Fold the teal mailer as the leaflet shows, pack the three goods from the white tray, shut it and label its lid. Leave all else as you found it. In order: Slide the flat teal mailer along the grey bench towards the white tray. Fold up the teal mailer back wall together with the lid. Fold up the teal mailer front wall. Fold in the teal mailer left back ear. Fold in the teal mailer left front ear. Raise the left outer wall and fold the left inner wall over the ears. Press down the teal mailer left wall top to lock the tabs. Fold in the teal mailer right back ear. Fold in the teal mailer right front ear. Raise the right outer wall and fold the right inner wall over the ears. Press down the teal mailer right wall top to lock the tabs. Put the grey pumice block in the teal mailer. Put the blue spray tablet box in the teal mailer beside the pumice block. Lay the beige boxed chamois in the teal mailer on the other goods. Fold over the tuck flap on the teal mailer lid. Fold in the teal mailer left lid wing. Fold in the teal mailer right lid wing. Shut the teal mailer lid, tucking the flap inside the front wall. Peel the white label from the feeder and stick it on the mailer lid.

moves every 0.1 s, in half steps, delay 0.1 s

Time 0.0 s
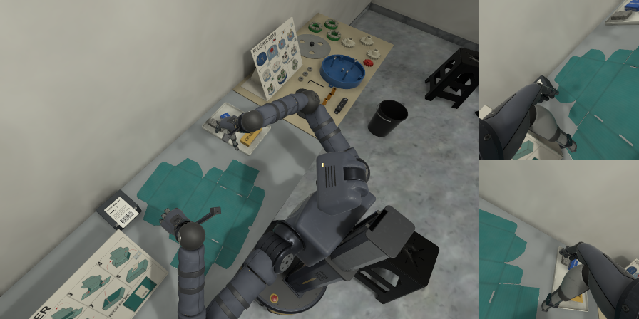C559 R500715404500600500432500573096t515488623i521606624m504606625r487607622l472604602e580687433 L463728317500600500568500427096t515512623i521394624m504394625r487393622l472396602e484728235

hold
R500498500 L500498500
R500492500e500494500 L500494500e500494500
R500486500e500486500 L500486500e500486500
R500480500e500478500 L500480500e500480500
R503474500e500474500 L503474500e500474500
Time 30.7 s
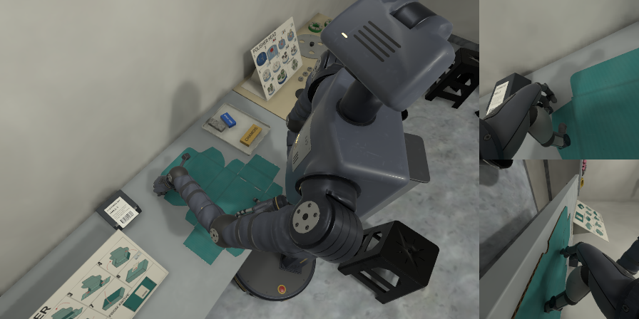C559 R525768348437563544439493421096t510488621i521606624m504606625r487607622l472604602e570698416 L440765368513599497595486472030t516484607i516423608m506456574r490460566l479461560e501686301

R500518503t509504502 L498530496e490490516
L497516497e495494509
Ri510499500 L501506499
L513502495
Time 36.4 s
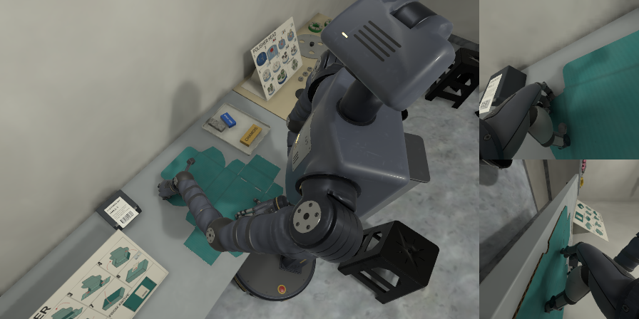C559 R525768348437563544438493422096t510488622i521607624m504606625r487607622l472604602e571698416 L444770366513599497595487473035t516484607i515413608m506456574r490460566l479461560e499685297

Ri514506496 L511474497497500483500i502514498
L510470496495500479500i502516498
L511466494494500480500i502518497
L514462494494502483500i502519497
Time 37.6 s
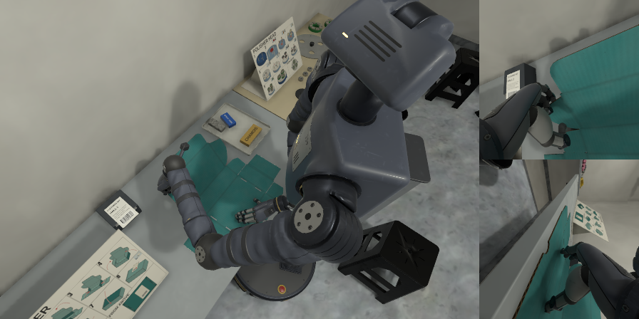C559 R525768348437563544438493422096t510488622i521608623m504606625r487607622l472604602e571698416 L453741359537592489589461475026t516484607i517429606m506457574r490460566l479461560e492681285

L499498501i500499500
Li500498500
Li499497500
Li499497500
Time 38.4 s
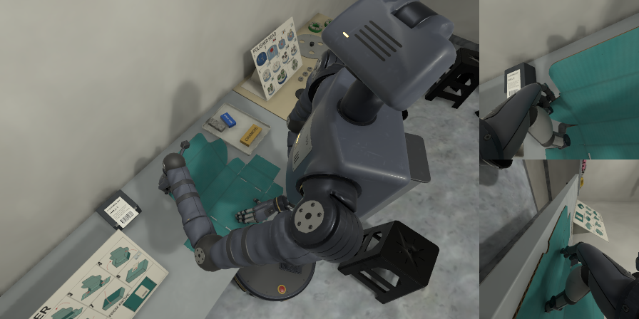C559 R525768348437563545438493422096t510488622i521608623m504606625r487607622l472604602e571698416 L455739359539591489588460475029t516484607i516423607m506457575r490460566l479461560e492681285

L529464475498500490500i499500500
L547448462498500490500
L556448456498500493500
L561458453
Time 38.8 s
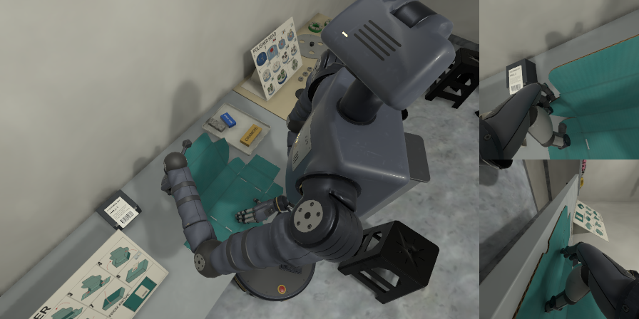C559 R525768348437563544438493422096t510488622i521608623m504606625r487607622l472604602e571698416 L461733355543590488586455475030t516484607i516422607m506457575r490460566l479461560e493681280

L564466451500502503500i500501500
L565476449503506511500
L568486449506508520500i500502500e535504420
L570496448509510528500
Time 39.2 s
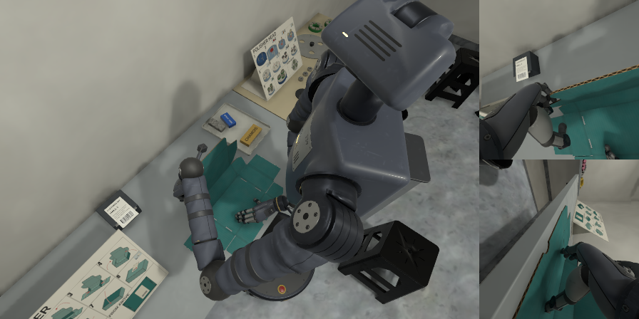C559 R525768348437563544438493422096t510488622i521608623m504606625r487607622l472604602e570698416 L474724345539591488587459473030t516484607i516421607m506457575r490460566l479461560e498683266

L570506448511510532500
L568514449513510532500
Ri513505497 L567522450513510532500
L565530452513510532500
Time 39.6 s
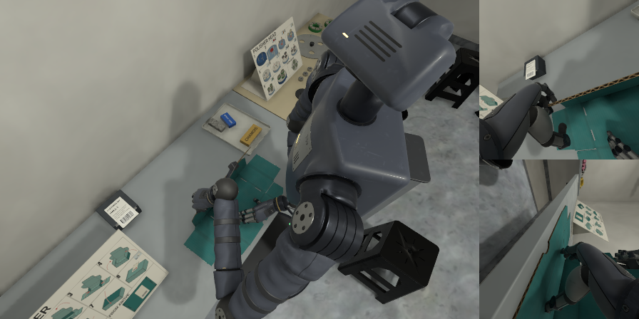C559 R525768348437563544438493422096t510488622i521608623m504606625r487607622l472604602e570698416 L489725334516598494592482464030t516484607i516422607m506457575r490460566l479461560e509683247

L563538452515510534500
L558546453515510534500e568468429
L556554456515510534500
L550560459516510532500
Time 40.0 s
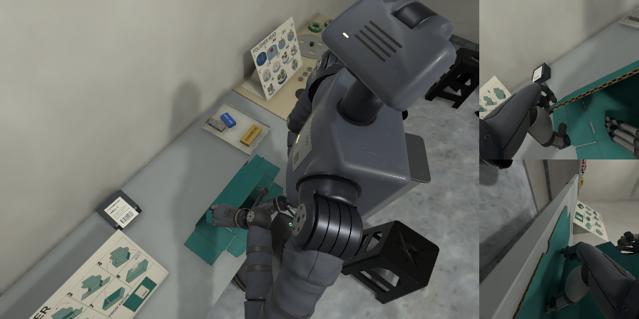C559 R525768348437563544438493422096t510488622i521608623m504606625r487607622l472604602e570698416 L502732324491600504590510457030t516484607i516422607m506457575r490460566l479461560e525678230

L547566462516510532500
L536554471513510524500
L517526485507506513500
L489492503498500496500
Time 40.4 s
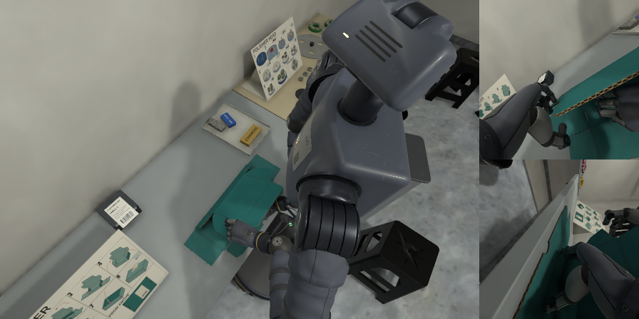C559 R525768348437563544438493422096t510488622i521608623m504606625r487607622l472604602e570698416 L511744317471594517582534454030t516484607i516422608m506457575r490460566l479461560e536674223

L465462519488494480500
L451444528484492471500e455508518
Ri513504497 L448442534482492466500e443516531
L446448537484492465500e436524544
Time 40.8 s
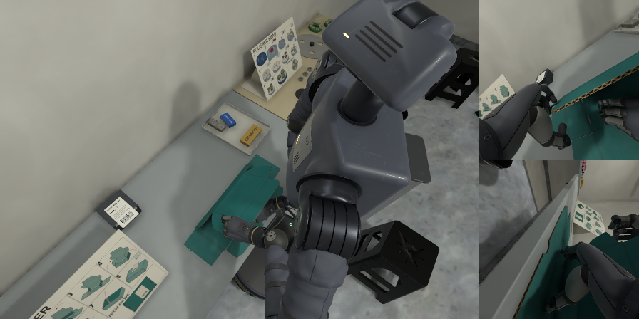C559 R525768348437563544438493422096t510488622i521608623m504606625r487607622l472604602e570698416 L507738319480597511586522455030t516484607i516423607m506457575r490460566l479461560e532674225

L446454539484492465500e431530558
L441460541485492466500i499500500
L437464545485492466500i500499500
L433472547487492465500
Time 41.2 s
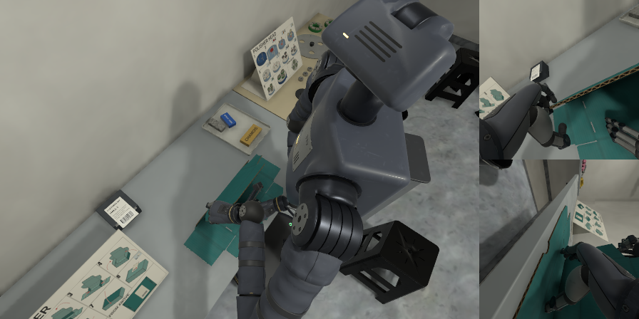C559 R525768348437563544438493422096t510488622i521608623m504606625r487607622l472604602e570698416 L496727327504600498591495459030t516484607i516423607m506457575r490460566l479461560e518680236

L428480550487492465500
L423488551487490465500
L420496551487490465500
L420502551491490472500e442488586
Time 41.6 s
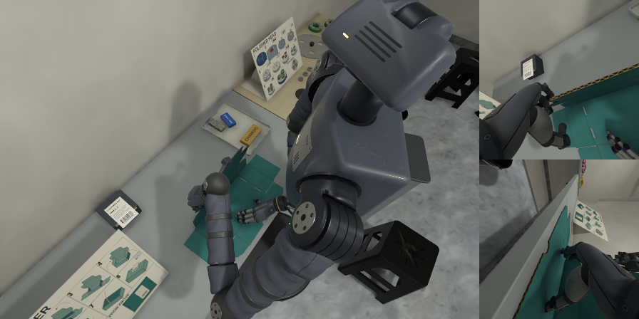C559 R525768348437563544438493422096t510488622i521608623m504606625r487607622l472604602e570698416 L483722338530595489589468467030t516484607i516422608m506457575r490460566l479461560e503683256

L418506551495488482500
L416510547497490492500
L416512544
L431508534501498501500
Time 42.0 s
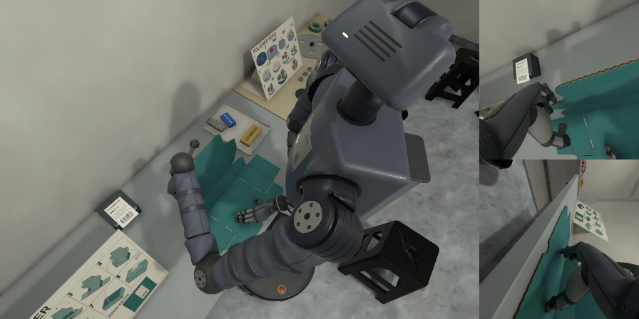C559 R525768348437563544438493422096t510488622i521608623m504606625r487607622l472604602e570698416 L466723349545588487585453475030t516484607i516422608m506457575r490460566l479461560e492680274

L465504516
L490504502
hold
hold
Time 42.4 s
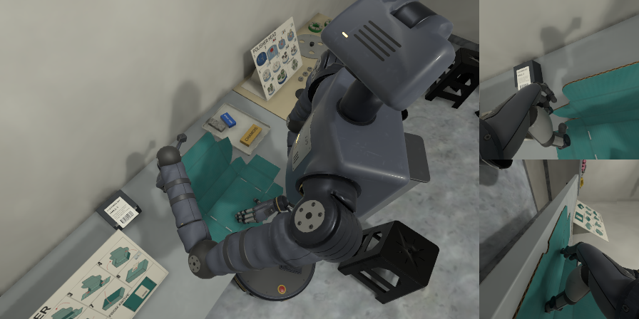C559 R525768348437563544438493422096t510488622i521608623m504606625r487607622l472604602e570698416 L458723354545588487585453476030t516484607i516422608m506457575r490460566l479461560e489678280

hold
R497506506 L477504461503502503500
R496494507e490496513 L462508422503504506500
R493490507501498490500i510504497 L470514407503504508500
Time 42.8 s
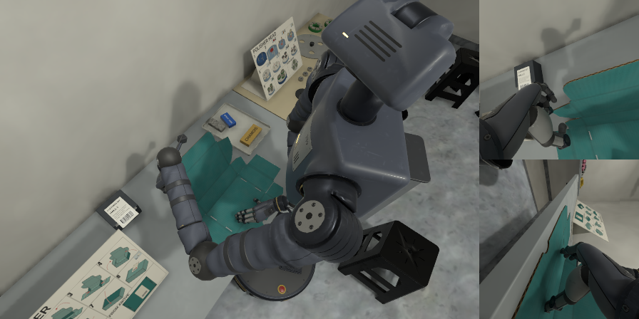C559 R525768348437564544438493422096t512489622i524608623m504606625r487607622l472604602e570698416 L456724351544589488585454475030t516484607i516422608m506457575r490460566l479461560e489678277

R492488509495498485500i508502498 L493520415504506510500
R489488517488498480500t502498501i503503498 L522528427506508514500
R485492524482500475500t500496500i499503498 L547536437507510515500
R479494527480500472500i493501500 L567542445509510517500e563502408
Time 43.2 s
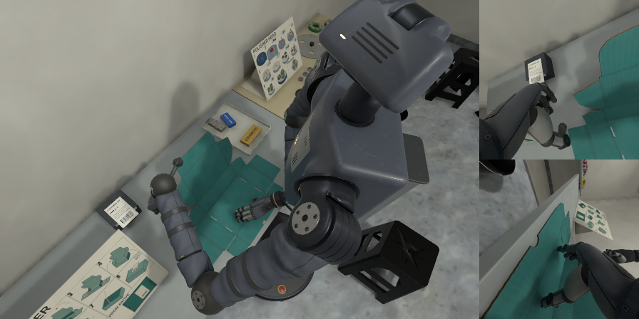C559 R523765350443571541439496421096t519491623i533608623m504606625r487607622l472604602e568696423 L453728333536593489587462470030t516484607i516422608m506457575r490460566l479461560e495678259

R479494524480500472500t496499500i492499501 L575546450509508517500
R479496524480500472500t497500500i492498501 L583546460507508515500
R479496524480500472500 L587544473507508515500
R479496527480500472500t499500500i497499500 L592542488507510515500
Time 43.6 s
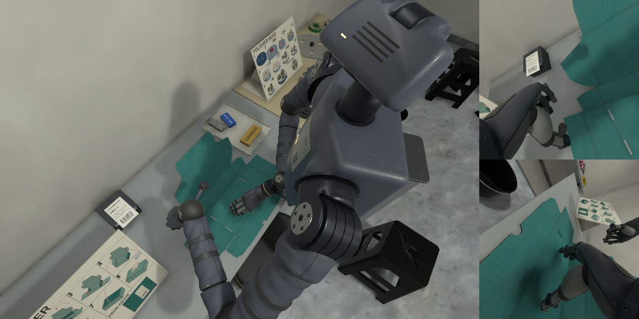C559 R520765355459586529438497422096t516488623i524607624m504606625r487607622l472604602e564690434 L468737322524597493589475462030t516484607i516422608m506457575r490460566l479461560e509679241

R481498526480500472500e466464542 L596540501506508514500
R481498526480500472500e463462539 L598540505506508514500
R481498526480502472500e465462536 L598540505506508514500
R481502526480502472500 L598542502506508514500
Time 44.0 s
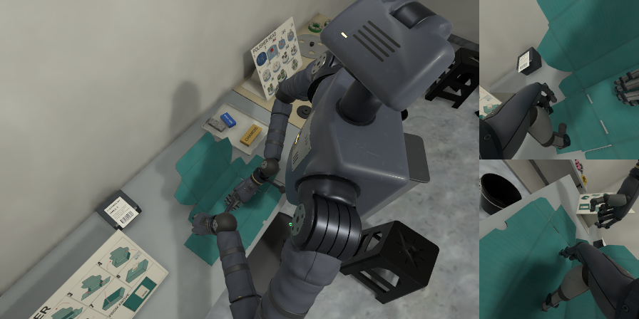C559 R516764360478596515437498422096t515488623i521602625m504606625r487607622l472604602e558683443 L488746321513599497588487455030t516484607i516422608m506457575r490460566l479461560e524681234

R479506524480500472500 L598540505506508514500e568510493
R481510523480500475500 L596540509506508514500e566510497
R485516519484502479500 L595540513506508514500e571510504
R490520513491500486500 L592542519506508514500e571514515
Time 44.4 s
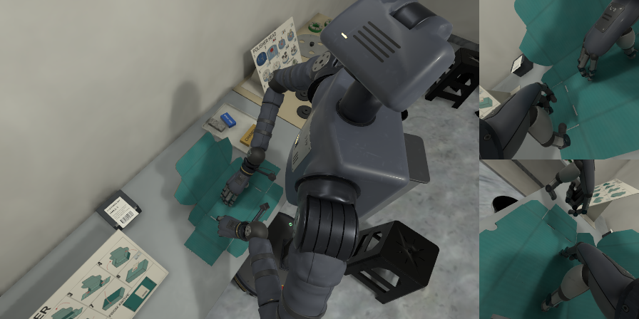C559 R513765365497600500436498423096t515488623i521602625m504606625r487607622l472604602e550675449 L509755322502600501586499449030t516484607i516422608m506457575r490460566l479461560e539683232

R496522504497500494500 L590542528506506514500e567518525
R502528504 L587542536506506511500
R503534506m499502501 L579538539506508511500
R503536506 L547524526
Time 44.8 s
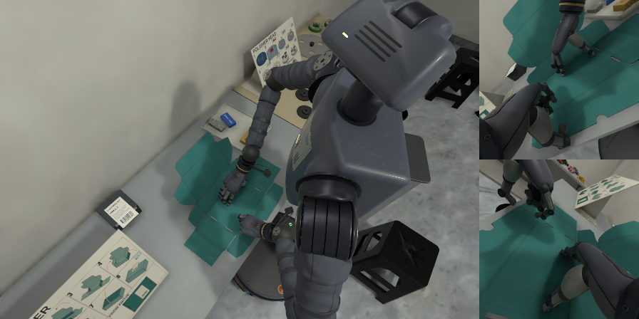C559 R512767365501600494436496423096t515486623i521602625m505604624r487607622l472604602e548674449 L529763328493600506583509445030t516484607i516422608m506457575r490460566l479461560e554686237

Rm499504502
R503534508t501504501m499505502
Rt501505502m499506502 L493500499500500500500
Rt501506502m499507502
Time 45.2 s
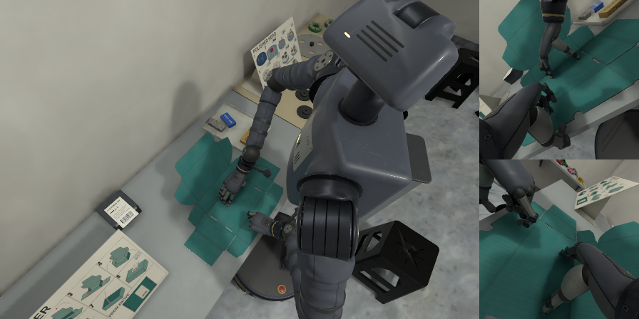C559 R511768365501600493436495423096t515484622i521602625m504603624r487607622l472604602e548675449 L535767331490599507582512443030t516484607i516422608m506457575r490460566l479461560e558688240

Rm499508503
Rt501507502m499509502
Rt501507503m499509502
Rt501508503m499510501 L492500500
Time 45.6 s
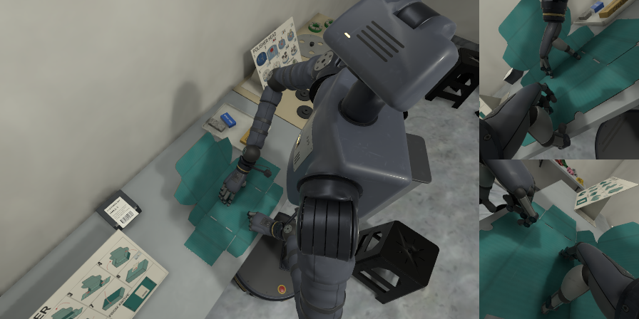C559 R512767365500600493436495423096t515485622i521602625m504603625r487607622l472604602e549675449 L535767331489599507582513444030t516484607i516422608m506457575r490460566l479461560e558688240

hold
Rm498511501
Rt501508503m498511500
Rm498511500
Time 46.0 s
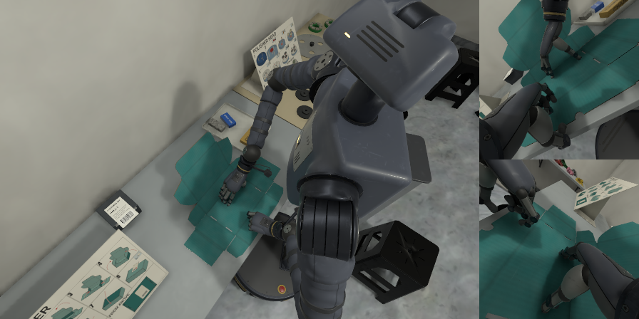C559 R512767365500600493436495423096t515487623i521602625m504604626r487607622l472604602e549675449 L535766331489599507581513443030t516484607i516422608m506457575r490460566l479461560e558688240

Rm498512499
L496512499
Rt502507503 L496532499
Rm499509499 L496534499
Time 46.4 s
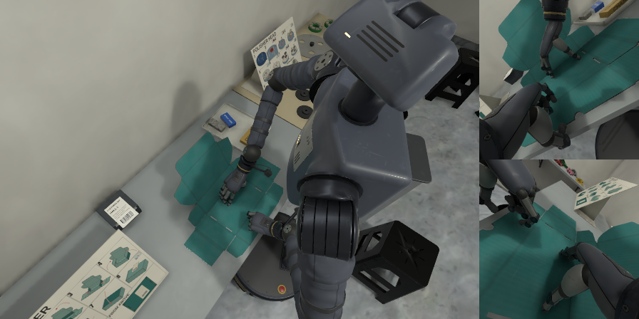C559 R512767365500600493436495423096t515487623i521602625m504608626r487607622l472604602e549675449 L535767331489599507581513443030t516484607i516422608m506457575r490460566l479461560e558688240

Rm499505500 L496518499
Rm500501500 L493508502
Rt502510503m500497501 L486506506
Rt502511503i500505498m501494501 L480506509
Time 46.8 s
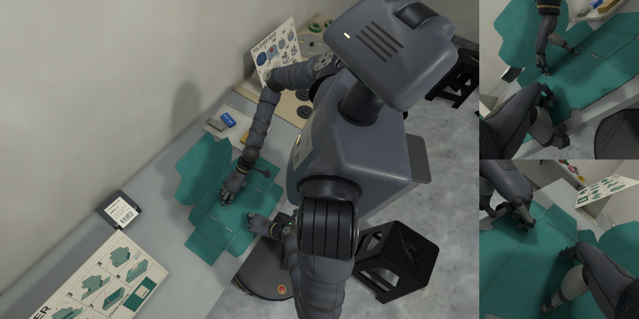C559 R511768365502600495436497423096t515485622i521602625m503617624r487607622l472604602e547674448 L535771331490599507581512443030t515484607i516422608m506457575r490460566l479461560e558689242

Rm501491502 L478506512
Rt502512504i500506498m501489503 L480502509503500506500t501500500
Rt502513504i500507498m501487504 L483492506507500513500
Rt502514504m501485504 L485482505513498518500
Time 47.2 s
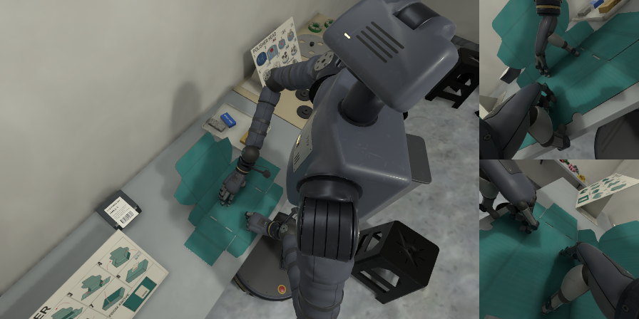C559 R511768365502600495436498423096t515485622i521603625m503617623r487607622l472604602e546674448 L533771333490599507581513443032t515486607i516422608m506457575r490460566l479461560e558689243

Ri500505498m502483504 L486474506518498525500t500496499
Rt502515504m502481504 L483466509516500524500t500495498
Rt502516504i500502499m502479504 L478458515t499494497e493496490
Rt502517505i500498501m502477505 L462452519506500506500t499493497
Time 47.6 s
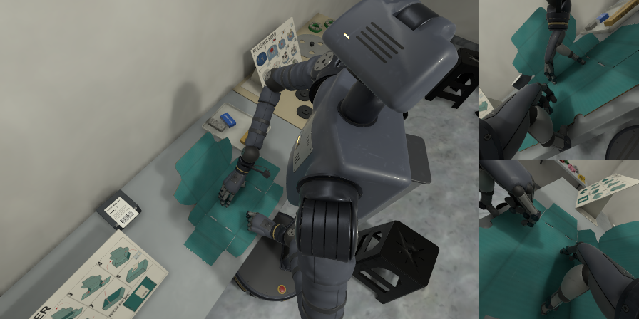C559 R511768365502600495436497423096t515484622i521609623m503616623r487607622l472604602e547675448 L532766333476595517578530445034t517488609i516422608m506457575r490460566l479461560e560688241

Rt502518505m502475504 L448452522t499492496
Rt502519505m504475504 L435458524
Rt502519505i500499500m504475504 L427470521t500494497
Rt503519505m504475504 L416488522500498503500
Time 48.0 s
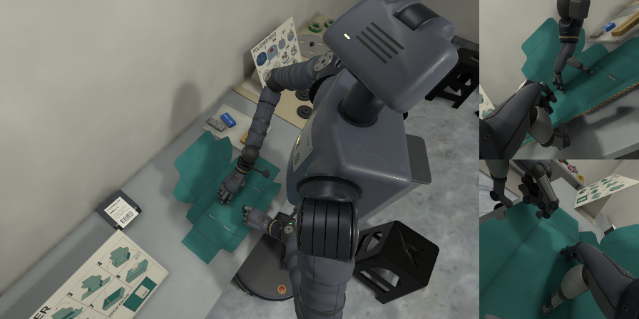C559 R510768365501600495436497424096t514485622i521606624m502612623r487607622l472604602e547675448 L526757336475595519578532446030t516484607i516422608m506457575r490460566l479461560e557687238

Rt503519505m504475504 L416506522
Rt504520505m503476504 L437506520t498500499
L468504511
Rt502521505 Lt498501500
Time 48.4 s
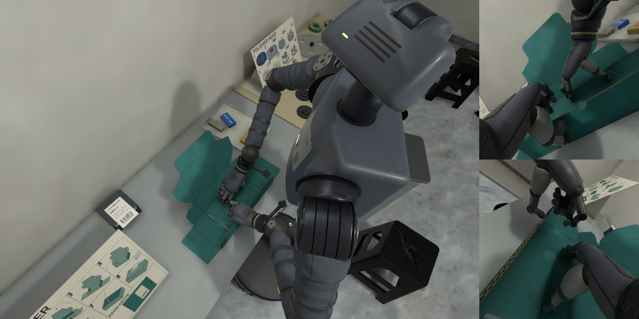C559 R510767365500600494436495424096t515485622i521605624m505603625r487607622l472604602e548675449 L512756340474595519578533446026t517480605i516422608m506457575r490460566l479461560e551690242

Rm501482503 L492500500t498502500
Rt502521505m502483503 Lt498503500
Rm502483503
L480506506500502500500t499502500e483504506
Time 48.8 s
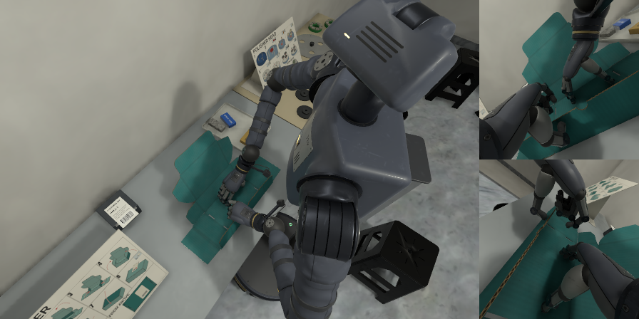C559 R510767365500600494436495423096t515486623i521605624m505604625r487607622l472604602e548675449 L511756340473594519578533446028t515482606i516422608m506457575r490460566l479461560e551690242

Rt502522505m501484503 L459518522500504500500t500502500e468512519
Rm501485503 L445526528500504500500
L445530525
L458524518500502500500
